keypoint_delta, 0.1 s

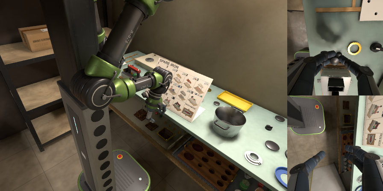R 97 611 668, 22 95 22, 67 -31 67, 49, tips 0 -34 146, 12 32 147, -12 32 147. L -183 697 1412, 0 100 0, 76 0 65, 12, tips 0 17 144, 12 -7 145, -12 -17 147. Base. Camera 775, 3 59 81, 100 -4 0

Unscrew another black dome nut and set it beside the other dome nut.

R500500500497501497503499503t500500500i500500500m500500500 L482537517491500493508500509t500491496i500500500m500520491
